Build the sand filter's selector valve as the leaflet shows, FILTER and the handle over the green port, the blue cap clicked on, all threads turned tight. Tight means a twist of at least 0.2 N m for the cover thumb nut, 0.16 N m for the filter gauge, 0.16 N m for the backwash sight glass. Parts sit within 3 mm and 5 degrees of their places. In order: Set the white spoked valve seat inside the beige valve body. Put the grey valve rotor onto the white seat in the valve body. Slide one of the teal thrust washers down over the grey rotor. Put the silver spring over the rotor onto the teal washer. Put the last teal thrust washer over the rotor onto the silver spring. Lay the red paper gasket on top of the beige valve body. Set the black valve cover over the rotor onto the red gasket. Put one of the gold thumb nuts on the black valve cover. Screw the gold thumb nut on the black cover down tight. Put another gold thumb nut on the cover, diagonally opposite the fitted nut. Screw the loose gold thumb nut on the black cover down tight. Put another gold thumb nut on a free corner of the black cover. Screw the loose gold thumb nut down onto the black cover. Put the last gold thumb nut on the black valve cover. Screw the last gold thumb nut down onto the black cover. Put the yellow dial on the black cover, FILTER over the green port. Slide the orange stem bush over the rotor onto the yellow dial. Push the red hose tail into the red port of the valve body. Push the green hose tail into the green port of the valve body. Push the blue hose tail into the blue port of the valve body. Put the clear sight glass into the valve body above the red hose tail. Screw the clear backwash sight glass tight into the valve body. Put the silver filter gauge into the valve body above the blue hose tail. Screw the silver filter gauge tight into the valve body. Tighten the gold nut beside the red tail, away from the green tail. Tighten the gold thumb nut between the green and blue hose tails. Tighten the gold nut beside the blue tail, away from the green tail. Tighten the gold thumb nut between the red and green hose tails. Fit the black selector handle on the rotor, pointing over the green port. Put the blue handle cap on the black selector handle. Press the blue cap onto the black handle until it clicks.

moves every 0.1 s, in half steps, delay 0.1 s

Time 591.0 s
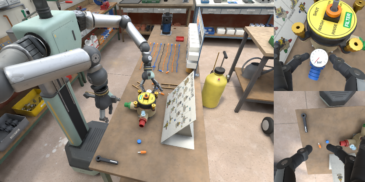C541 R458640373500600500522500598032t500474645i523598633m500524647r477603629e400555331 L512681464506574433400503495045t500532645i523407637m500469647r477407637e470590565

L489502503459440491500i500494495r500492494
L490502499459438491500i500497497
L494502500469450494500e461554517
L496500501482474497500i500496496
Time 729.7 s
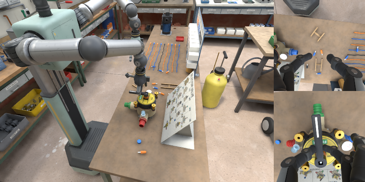C541 R496664441495600502525500597011t500484644i523578645m500513645r477582644e453561390 L492638520500600500522500598033t500526645i523398629m500476647r477398629e456542580

R499502498
R499506498500502500500
R497510497
R497510497t500518492m500473487r500499500
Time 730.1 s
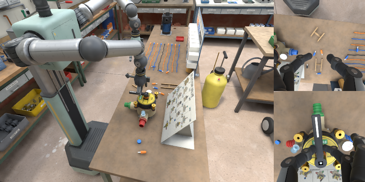C541 R496665441495600502526500597011t500484644i523578645m500513645r477582644e453562391 L492638520500600500522500598033t500526645i523398629m500476647r477398629e456542580

Rt500506498m500490497
Rt500499500m500500501r500501500
Rm500500499r500501500
Rt500499500m500500499
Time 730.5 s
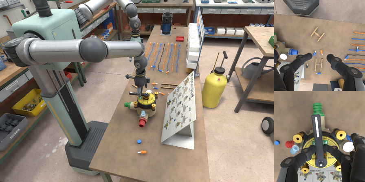C541 R496666441495600502526500597014t500483644i523578645m500515647r477582644e453563391 L492638520500600500522500598033t500526645i523398629m500476647r477398629e456542580

Rt500499500m500500499
Rt500497499m500502499
Rt500493500i500508496m500507500r500507496
Rt500492500i500514492m500508500r500513491
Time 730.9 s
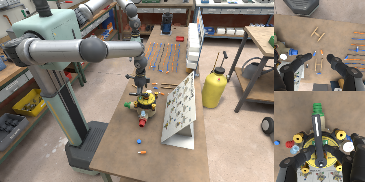C541 R496666441495600502526500597018t500481644i523578645m500517646r477582644e453563391 L492638520500600500522500598033t500526645i523398629m500476647r477398629e456542580

Rt500494501i500514492m500506501r500514490
Rt500497501i500513491r500513490
Ri500512491r500510492
Ri500510492
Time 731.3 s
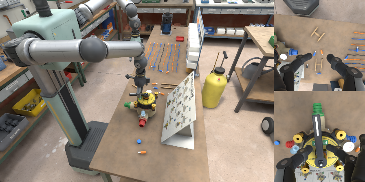C541 R496666441495600502526500597031t500475645i523594636m500524646r477597634e453563391 L492638520500600500522500598033t500526645i523398629m500476647r477398629e456542580

Rr500504497
hold
hold
Ri500501499
hold
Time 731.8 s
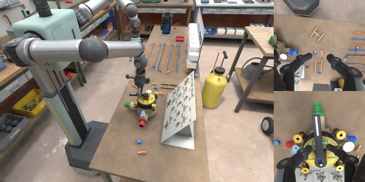C541 R496666441495600502526500597031t500475645i523602629m500524646r477603629e453563391 L492638520500600500522500598033t500526645i523398629m500476647r477398629e456542580

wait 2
R496470491502502501500t500496500m500504500
R495444478500506500500t500495500m500505500
R494450445499520498500
R488472410498536499500e474482431
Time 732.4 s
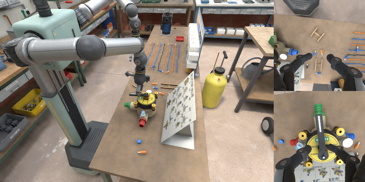C541 R496659438495600502529500596038t500472645i523602629m500527647r477603629e452559388 L492638520500600500522500598033t500526645i523398629m500476647r477398629e456542580

R489488390498542499500
R489500390498542499500
R488516394498542499500
R489528398498544499500
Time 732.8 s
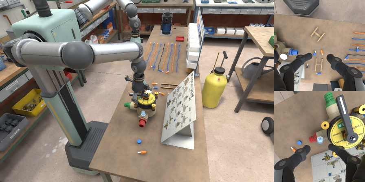C541 R494658415496600502557501582041t500470645i523602629m500529647r477603629e445557371 L492637519500600500522500598033t500526645i523398629m500476647r477398629e456542580

R489546406498542499500
R490562413497542497500e476536459
R491574423497542497500e481542468
R493582432499544498500e488548476
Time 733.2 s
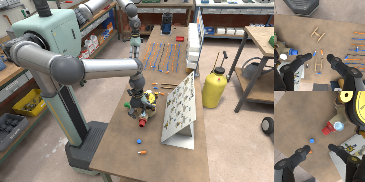C541 R493669395497600501580502560041t500470645i523602629m500529647r477603629e439564359 L492637519500600500522500598033t500526645i523398629m500476647r477398629e456542580

R493584438499542498500
R496578445499538498500
R496566458499530498500
R494556466499522498500
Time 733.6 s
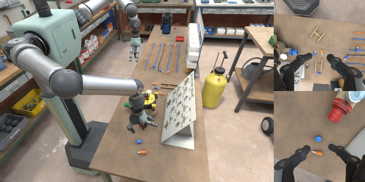C541 R492687382498600500594502533041t500470645i523602629m500529647r477603629e435575355 L492637519500600500522500598033t500526645i523398629m500476647r477398629e456543580

R497544481501512498500
R498534493
R498520499
hold
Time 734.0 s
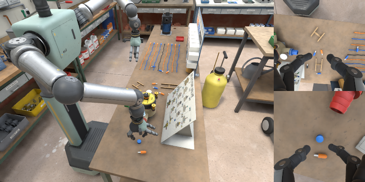C541 R491696379499600500597501526041t500470645i523602629m500529647r477603629e435582355 L492637519500600500522500598033t500526645i523398629m500476647r477398629e456543580

hold
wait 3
R499498502
hold
hold
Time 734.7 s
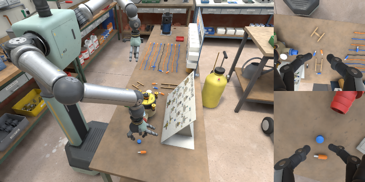C541 R491697379499600500597501526041t500470645i523602629m500529647r477603629e435582355 L492637519500600500522500598033t500526645i523398629m500476647r477398629e456543580

R498498499
hold
R498500499
R498516499
R498534501
R498544501
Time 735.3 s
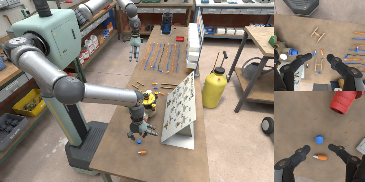C541 R492698379499600500597501526041t500470645i523602629m500529647r477603629e435583355 L492637519500600500522500598033t500526645i523398629m500476647r477398629e456543580

R498542501
R496530499
R496516499
hold
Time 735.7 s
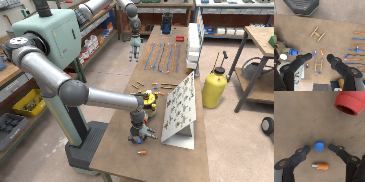C541 R492707379499600500597501526041t500470645i523602629m500529647r477603629e436589358 L492638519500600500522500598033t500526645i523398629m500476647r477398629e456543580

R498500501
Rt500502500m500498500
Rt500505500m500495500
R498500499t500508500m500491500
Rt500511500m500489500
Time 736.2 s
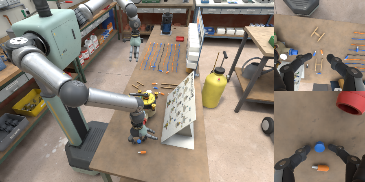C541 R491708379499600500597501526039t500471645i523602629m500527647r477603629e436589359 L492637519500600500522500598033t500526645i523398629m500476647r477398629e456543580

Rt500502500m500497500
Rt500507498i500498502m500491497r500498501
Rt500512496i500496504m500482493r500495504
Rt500516495i500494505m500478491r500494505
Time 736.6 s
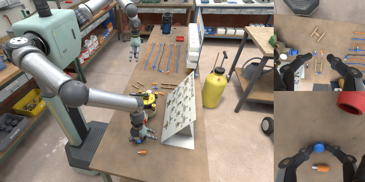C541 R491708379499600500597501526023t500478645i523602629m500519646r477602630e436590359 L492637519500600500522500598033t500526645i523398629m500476647r477398629e456543580

Ri500494505r500494505
Rt500514495i500494505r500494505
Ri500494505r500494505
Ri500493505r500493505
